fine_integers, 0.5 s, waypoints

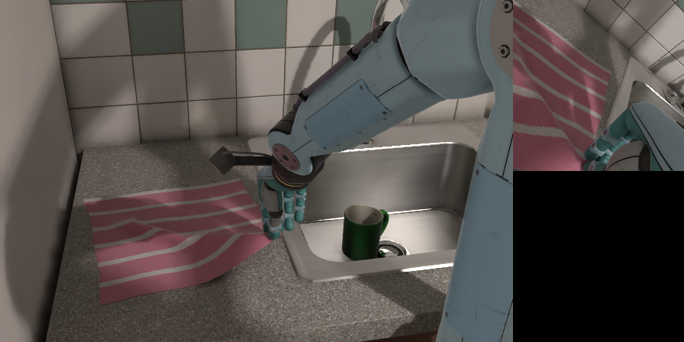R 347 -454 227, 0 1 -100, 1 -100 -1, 0, tips 15 37 125, 20 50 126, 3 50 126, -12 47 122, -27 49 109. Camera 502 238 724, -16 -86 -49, -98 18 0
34681,-45398,22745,-31269,-96,3,0,1468,3740,12500,2044,5041,12564,344,5006,12583,-1247,4746,12195,-2728,4874,10944

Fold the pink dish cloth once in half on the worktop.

34219,-47451,25964,-31310,-1024,-53,0,1635,5166,12019,2005,4278,12246,397,4628,12425,-1247,4739,12196,-2718,4871,10944
